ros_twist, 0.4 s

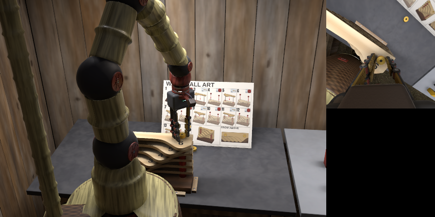R 382 -202 233, -1 0 -100, 46 -89 -1, 35. Camera -888 -145 1015, 88 1 -47, -2 -100 -4

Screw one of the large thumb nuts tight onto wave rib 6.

twist: {linear: {x: 0.000, y: -0.002, z: 0.001}, angular: {x: 0.03, y: 0.00, z: 2.08}}
gripper: {position: 0.035}
